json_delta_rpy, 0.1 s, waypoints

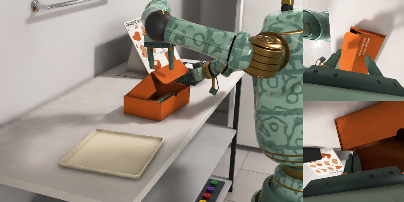R 537 -108 101, 90 0 -43, 1 100 4, 2. L 541 49 192, -9 0 -100, 100 4 -9, 72. Base. Camera -284 1415 632, 50 -79 -34, -84 -54 1

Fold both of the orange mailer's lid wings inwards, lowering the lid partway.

{"right": {"position": {"x": 0.8, "y": 0.3, "z": -1.4}, "rotation": {"roll": -0.3, "pitch": 0.5, "yaw": -0.4}, "grip": 0.00}, "left": {"position": {"x": -0.3, "y": 0.5, "z": -15.6}, "rotation": {"roll": -0.3, "pitch": -0.1, "yaw": 0.9}}, "base": {"forward": -0.3, "left": 0.6, "turn_left": 0.0}}
